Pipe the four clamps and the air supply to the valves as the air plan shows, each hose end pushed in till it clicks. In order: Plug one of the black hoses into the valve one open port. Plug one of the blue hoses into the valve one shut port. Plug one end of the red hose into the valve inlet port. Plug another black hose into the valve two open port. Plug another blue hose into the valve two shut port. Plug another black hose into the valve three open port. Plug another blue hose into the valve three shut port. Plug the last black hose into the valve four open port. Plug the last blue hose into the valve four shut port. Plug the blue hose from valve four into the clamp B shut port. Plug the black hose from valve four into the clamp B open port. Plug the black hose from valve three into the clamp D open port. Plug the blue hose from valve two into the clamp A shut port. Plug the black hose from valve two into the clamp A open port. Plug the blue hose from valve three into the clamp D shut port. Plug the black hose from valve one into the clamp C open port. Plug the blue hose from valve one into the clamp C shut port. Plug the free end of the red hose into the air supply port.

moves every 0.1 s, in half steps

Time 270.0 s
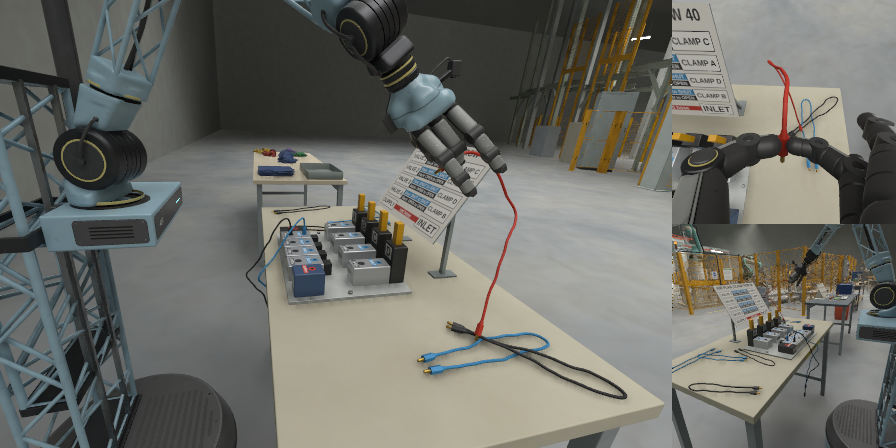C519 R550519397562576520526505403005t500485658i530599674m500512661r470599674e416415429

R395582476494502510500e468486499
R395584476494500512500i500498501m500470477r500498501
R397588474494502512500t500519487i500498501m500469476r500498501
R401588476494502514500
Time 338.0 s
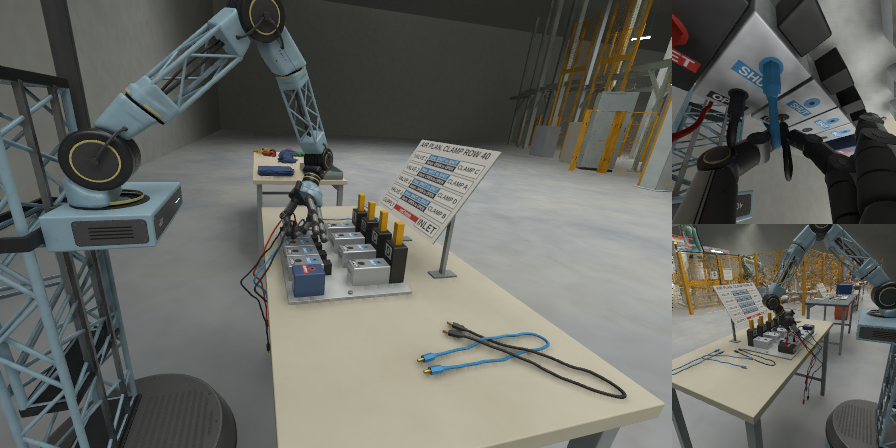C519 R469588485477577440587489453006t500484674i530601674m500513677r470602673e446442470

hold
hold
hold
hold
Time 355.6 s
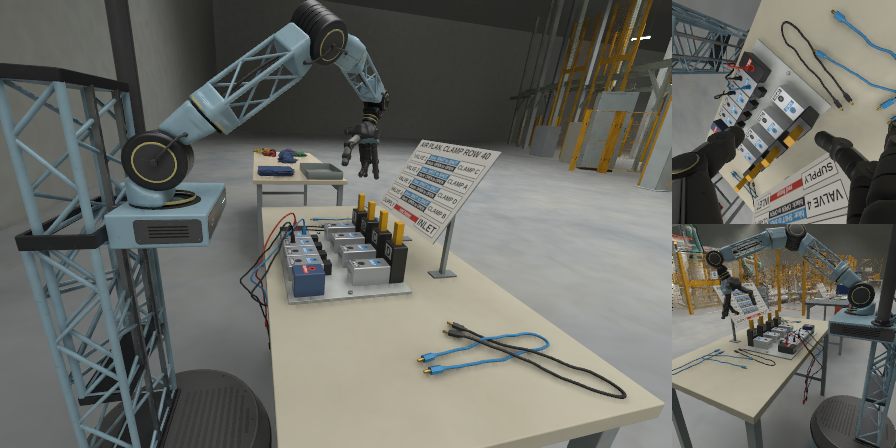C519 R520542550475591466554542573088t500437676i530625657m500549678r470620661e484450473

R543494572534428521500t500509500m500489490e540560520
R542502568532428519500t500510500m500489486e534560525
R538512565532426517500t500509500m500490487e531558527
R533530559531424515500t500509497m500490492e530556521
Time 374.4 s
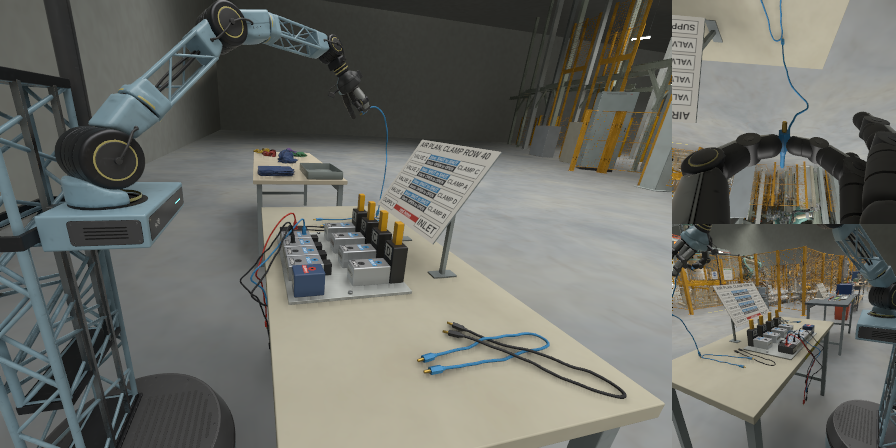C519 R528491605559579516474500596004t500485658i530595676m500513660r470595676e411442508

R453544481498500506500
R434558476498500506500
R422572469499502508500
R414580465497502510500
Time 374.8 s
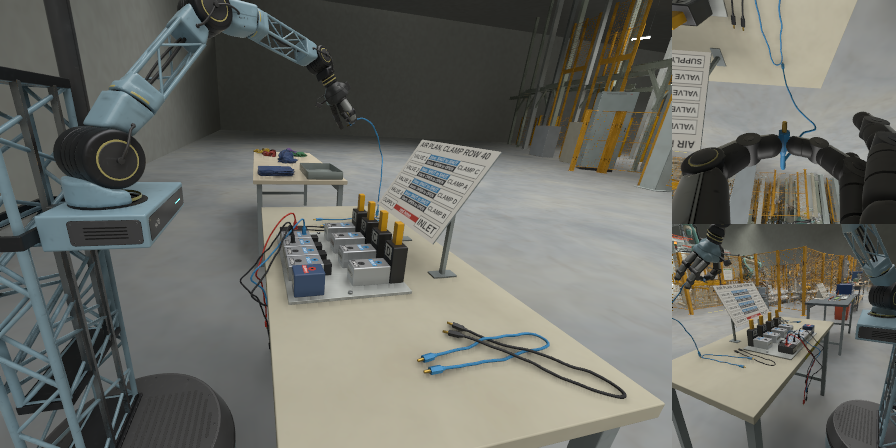C519 R513505599555582515474500597004t500485658i530595676m500513660r470595676e402434503

R411586464497500512500
R408588466497500512500
R407586464497502512500
R410586466497502512500
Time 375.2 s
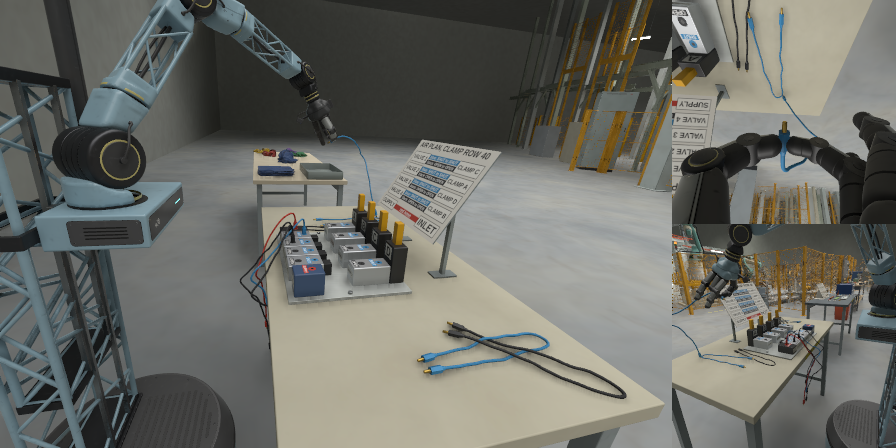C519 R493524592548587513475500597004t500485658i530595676m500513660r470595676e393427498

R410588468495500512500
R410588470495500512500e472492498
R410590472497502512500e474496502
R410592474497502512500e478498505
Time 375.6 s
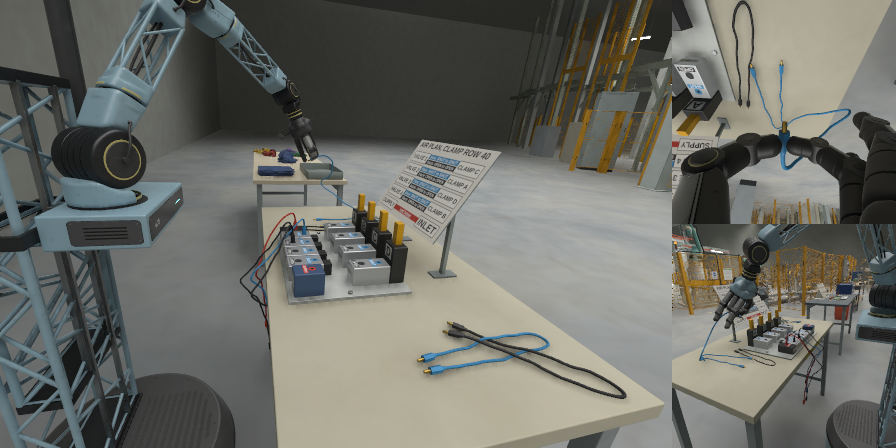C519 R474544585541591511475500597004t500485658i530595676m500513660r470595676e386425497

R412592474497500512500e483502509
R410592476497500512500e485506513
R410594478497500512500e487508519
R412594478497502512500e487512523
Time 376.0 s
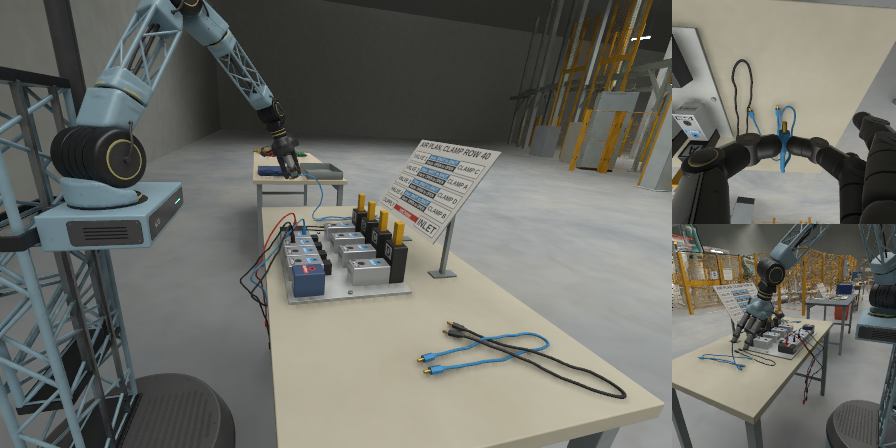C519 R455564580534594509475500597004t500485658i530595676m500513660r470595676e382426500

R410594478497502512500e488516525
R410590478497500512500e488518527
R412586478497500510500
R414580477499500508500
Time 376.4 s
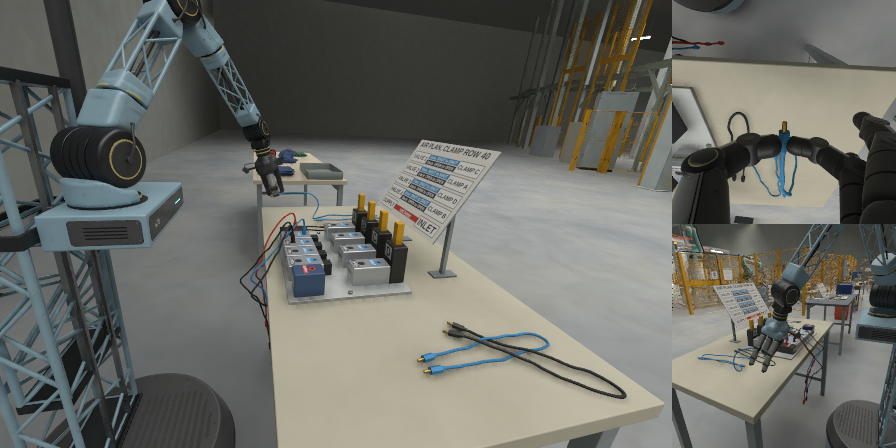C519 R435584576527596506476500597004t500485658i530595676m500513660r470595676e378429506

R414574477499500508500
R414564477
R417556479
R421550481500500502500
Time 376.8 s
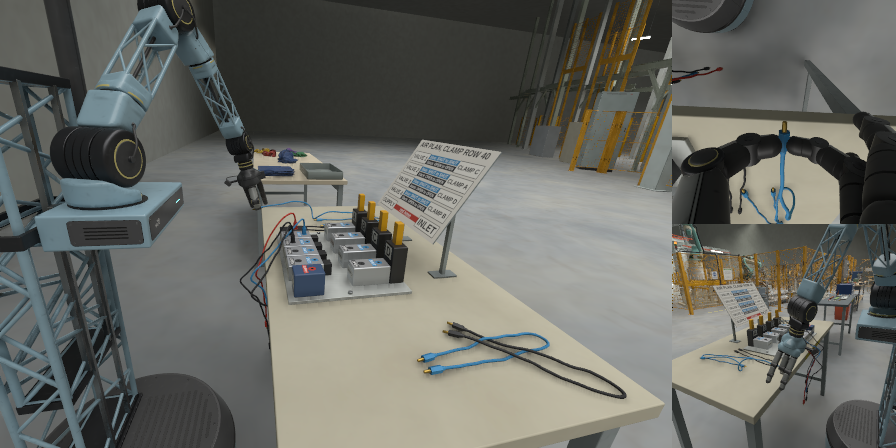C519 R417598571524597506476500597004t500485658i530595676m500513660r470595676e371433512

R426548479
R437544482
R445542488
R457542489
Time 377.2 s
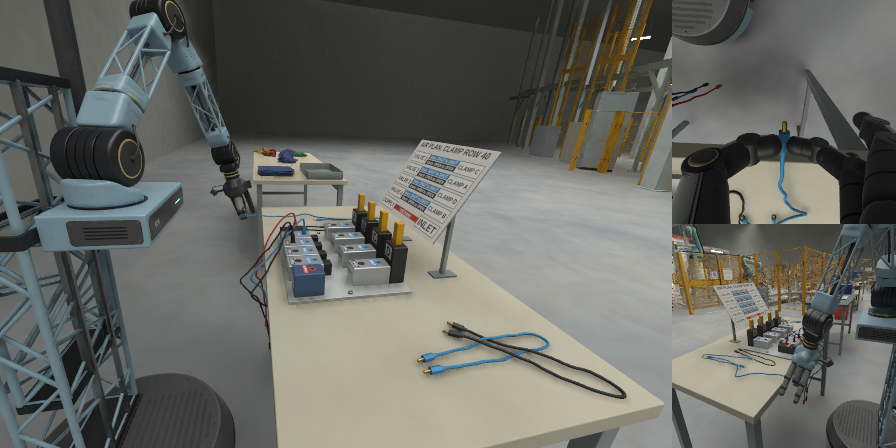C519 R404607568524597506476500597004t500485658i530595676m500513660r470595676e362437517

R469538492
R480532493
R486524495
R492518497
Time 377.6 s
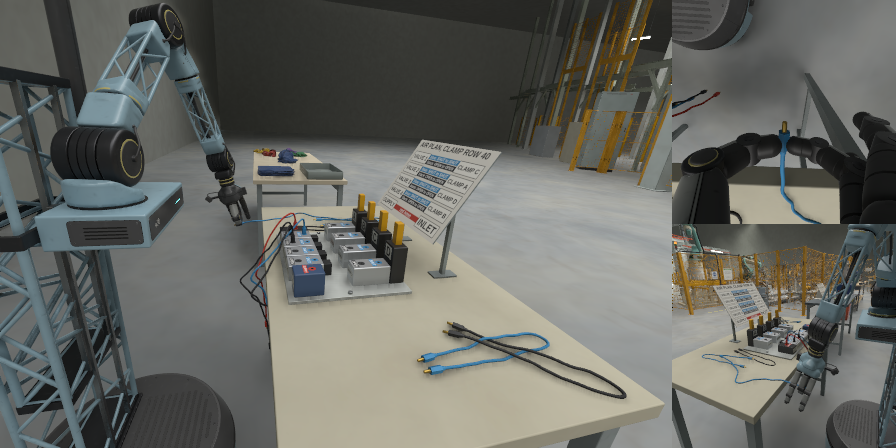C519 R399614567524597506476500597004t500485658i530595676m500513660r470595676e358442521

R496512498
R498506498
hold
hold
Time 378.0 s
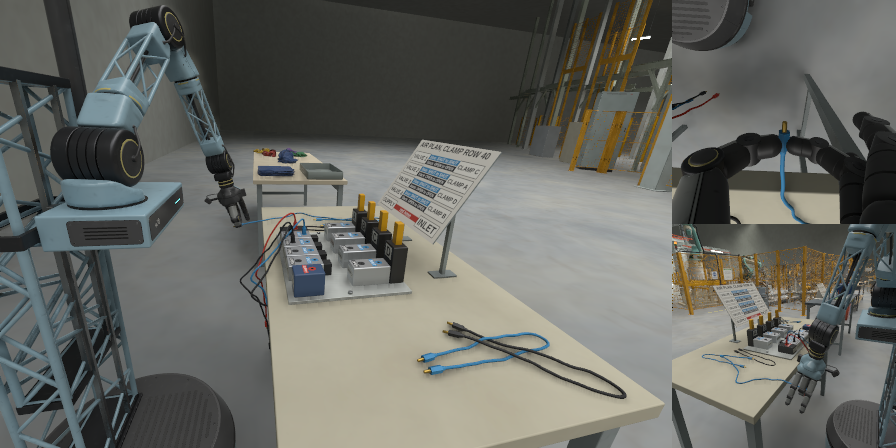C519 R399615567523597506476500597004t500485658i530595676m500513660r470595676e357443522

hold
Rt500517490i500501500m500470479
Rt500502506i500507497m500484498r500507496
Rt500473522i500518491m500522520r500516491
Rt500437521i500518490m500558521r500517490
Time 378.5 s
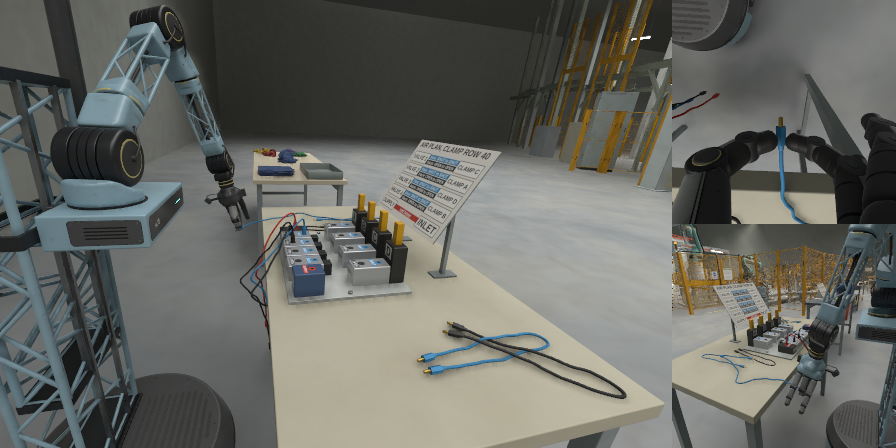C519 R399615567523597506476500597025t500472673i530607670m500520675r470606671e357443522

Rt500433511i500518487m500576511r500516490
Rt500449497i500513490r500515489
Rt500474494i500510492m500528494r500512491
Rt500487496
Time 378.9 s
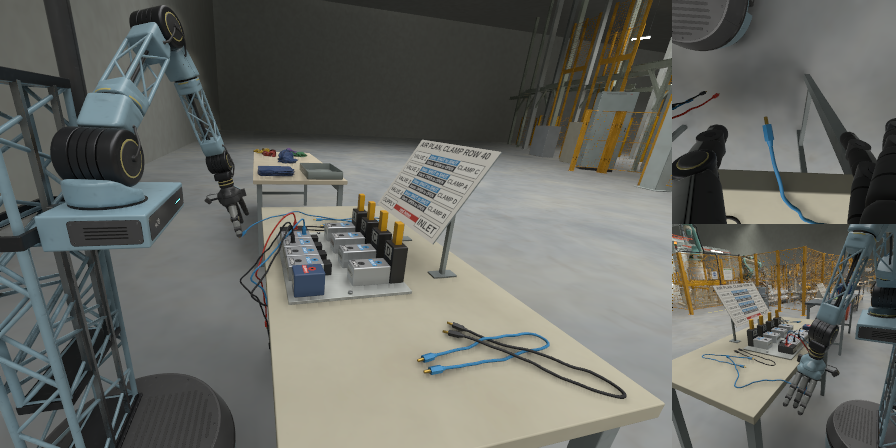C519 R399615567523597506476500597152t500412677i530623658m500588679r470624658e357443522

Ri500502498
Rt500497499
Rr500502498
hold
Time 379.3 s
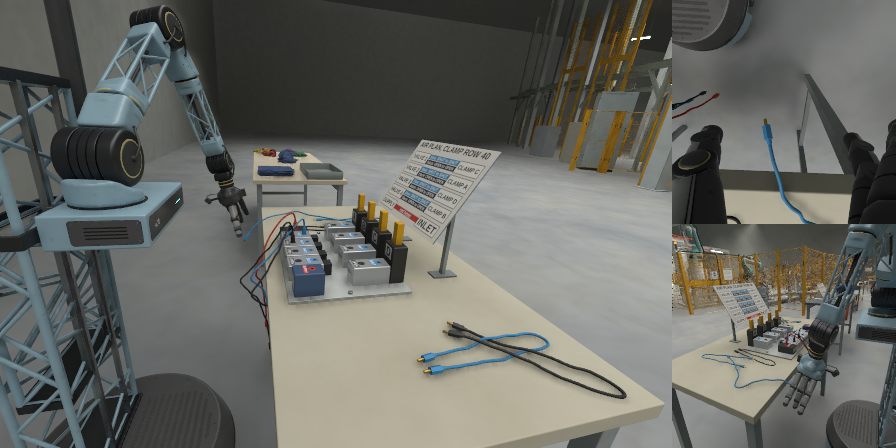C519 R399615567523597506476500597152t500407676i530625657m500590678r470623658e357443522

hold
hold
hold
hold
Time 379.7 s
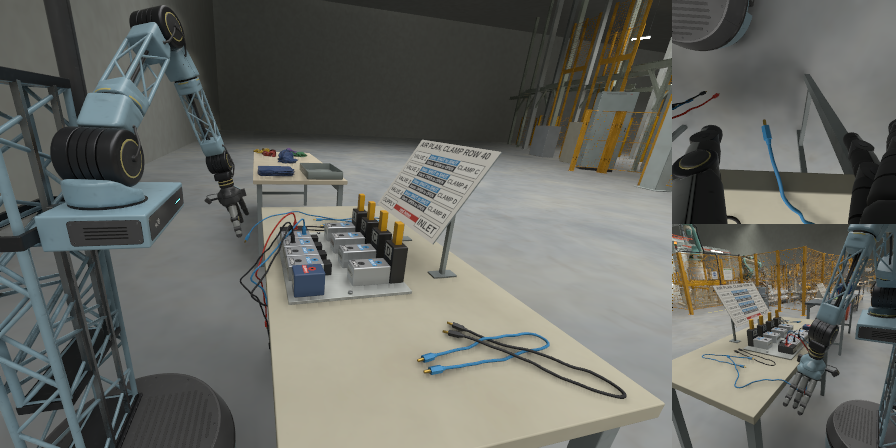C519 R399615567523597506476500597152t500407676i530625657m500590678r470623659e357443522

hold
hold
hold
hold
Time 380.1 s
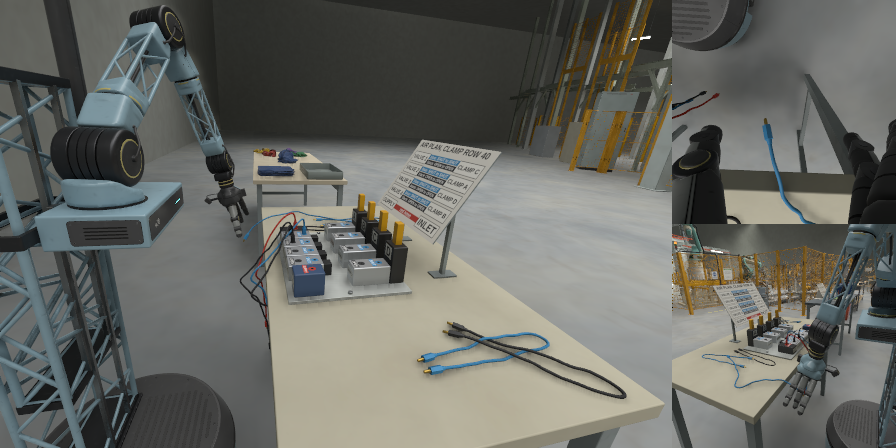C519 R399615567523597506476500597152t500407676i530625657m500590678r470623659e357443522

hold
hold
hold
hold
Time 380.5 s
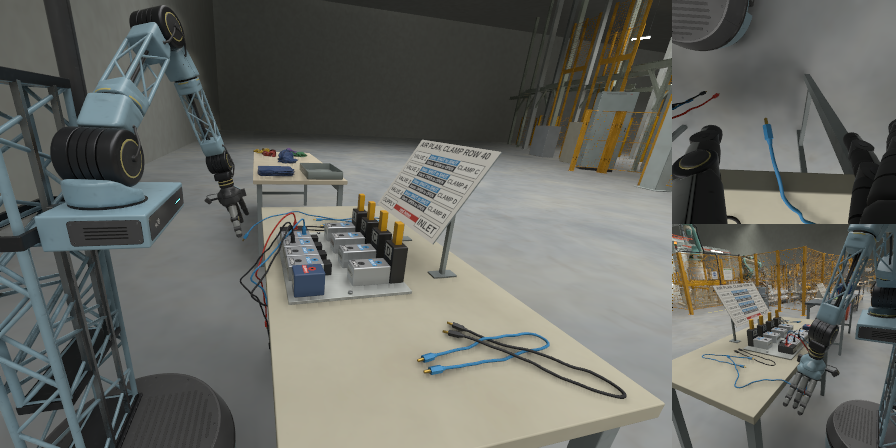C519 R399615567523597506476500597152t500407676i530625657m500590678r470623659e357443522

hold
hold
hold
hold
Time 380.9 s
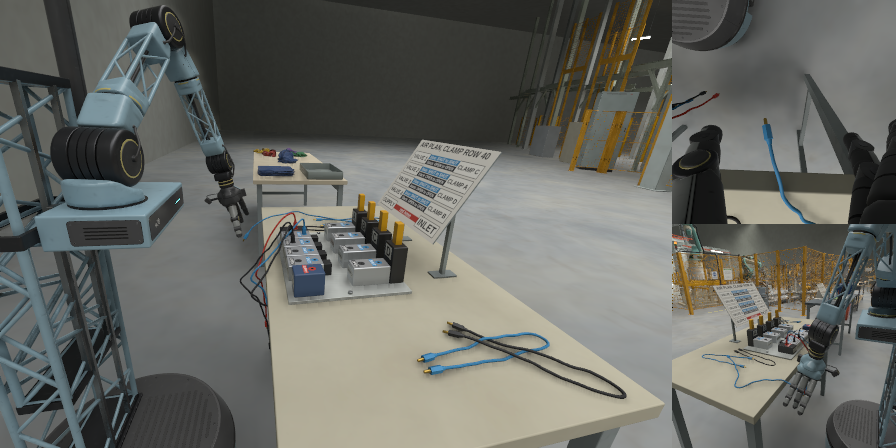C519 R399615567523597506476500597152t500407676i530625657m500590678r470623659e357443522

hold
hold
R500500500498502502500t500503500m500497500r500502498
R502502500496502502500t500507500m500494500
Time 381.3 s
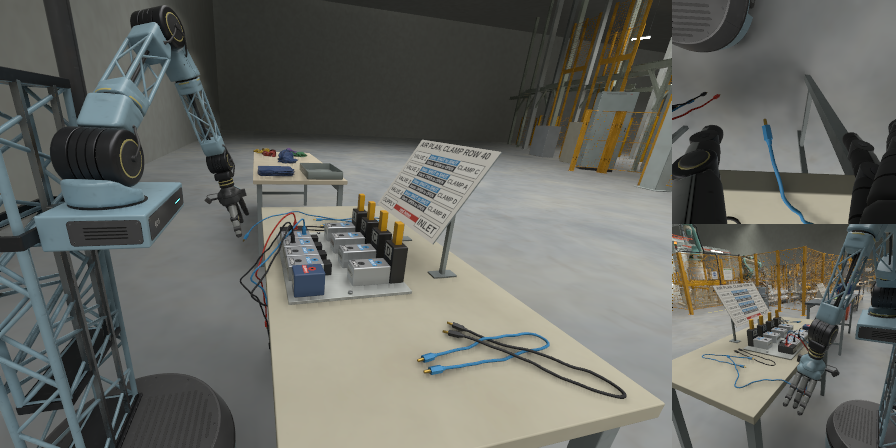C519 R399615567523597505477500597152t500408676i530625657m500589678r470623659e358443522

R506504498494504504500t500509500m500491500
R504504498490506507500t500510499m500490499
R508504497489508509500t500509499m500490499
R508504497489508511500t500508500m500490500
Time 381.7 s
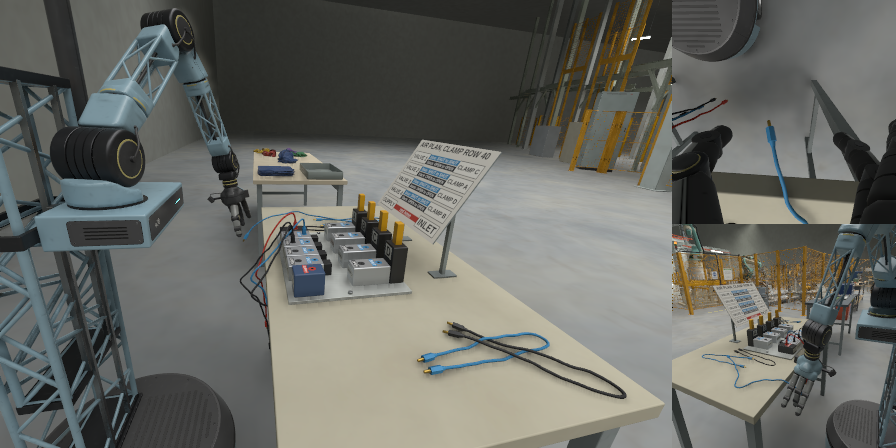C519 R400616566519598498481506598133t500420676i530625657m500576678r470622659e365444523

R508504499489508509500t500507500m500490500
R508506497489508509500t500507500m500490500
R506506500489508509500t500507500m500489500
R510504497489508509500t500507499m500489500
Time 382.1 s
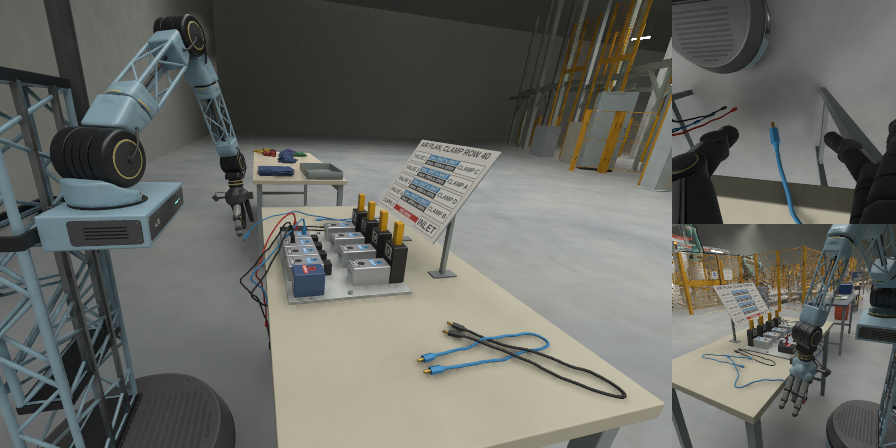C519 R402617566512599488486514598109t500429676i530625657m500562678r470622659e373446525

R508504497489508509500t500508499m500489500
R508506497489508509500t500508500m500489500
R508506497487508509500t500508500m500489500
R508504499487508509500t500509500m500489500
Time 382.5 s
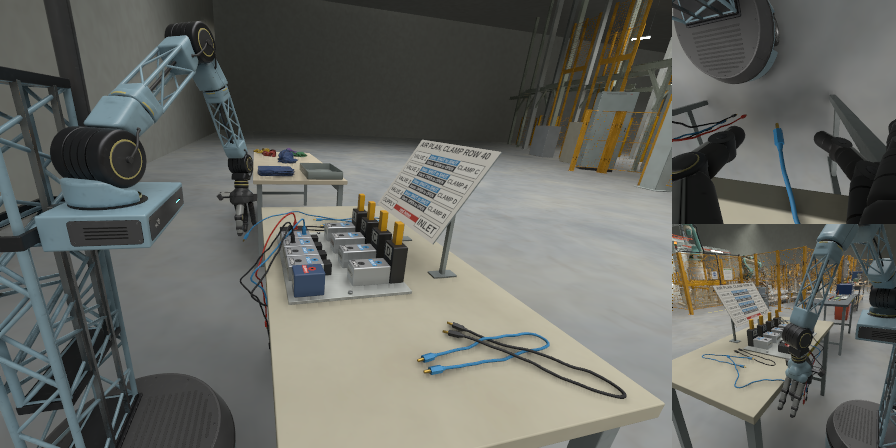C519 R403618565505598479490521597090t500437676i530625657m500550678r470622659e380450527

R508506497486508507500t500509500m500488500
R508506497488508507500t500510500m500488500
R506506498488508507500t500509500m500488500
R508504497490506507500t500509500m500489500
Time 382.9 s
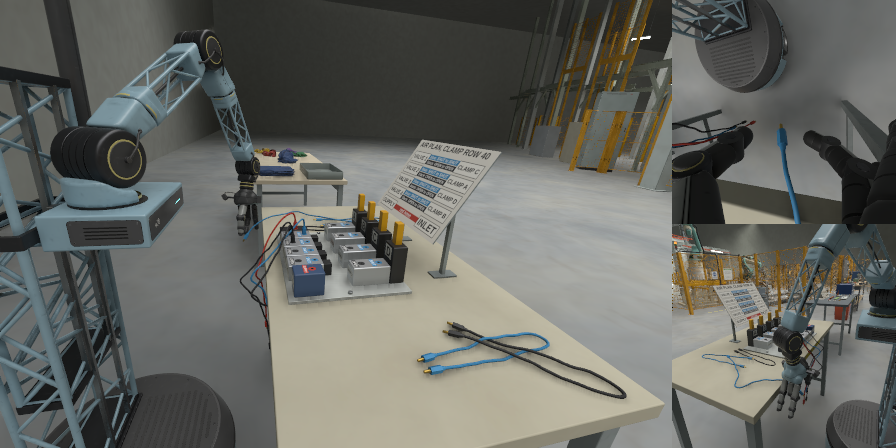C519 R404620564499595470495530595065t500447676i530625657m500536678r470622659e385454530

R506504498492504505500t500510500m500489500
R506504500t500511500m500495500
R506504498t500512500m500495500
R506502498t500512500e496504504
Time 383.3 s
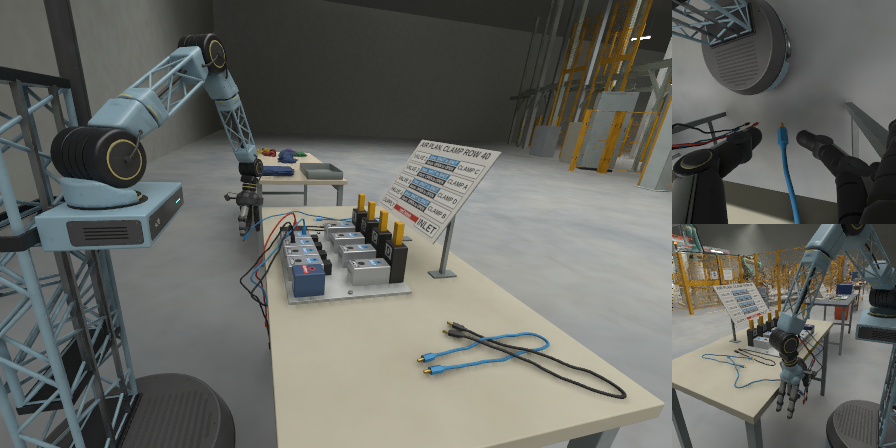C519 R406621564496594467496533594044t500459676i530625657m500526678r470622659e387457531

R506502498t500512500m500497500
Rm500499500
R504502500t500508498i500497503m500487496r500501499
R506502498t500501500i500500501m500499500r500502498
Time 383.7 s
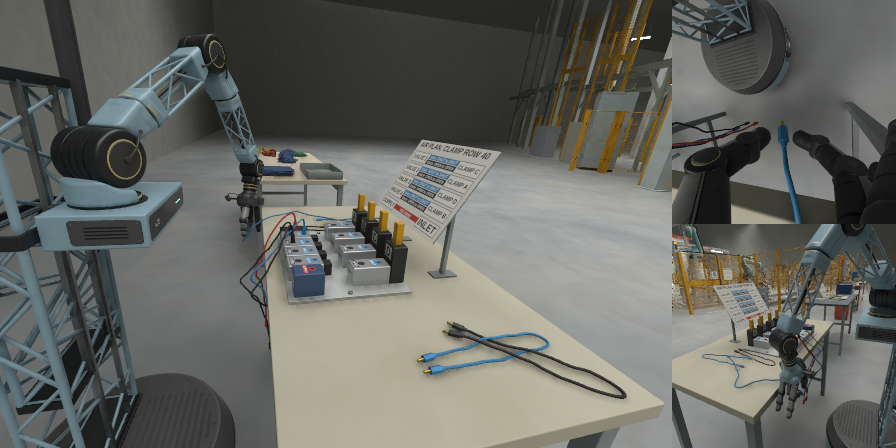C519 R407621564496594467496533594024t500471675i530624658m500518676r470622660e387457531

Rt500503500m500502501
R504500500t500507498i500499500m500494498r500502498
R502500500t500517494i500496503m500477490r500499501
R502500498t500501501i500502498m500504501r500504496
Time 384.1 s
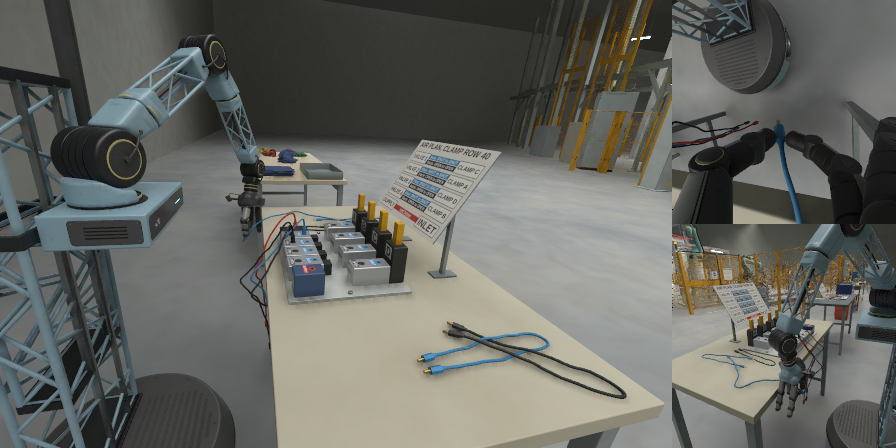C519 R408621564496594467496533594004t500481673i530618663m500508672r470620661e387457531

Ri500503497
R500500500t500493503i500507494
Ri500503497r500505496
R500500500i500505496
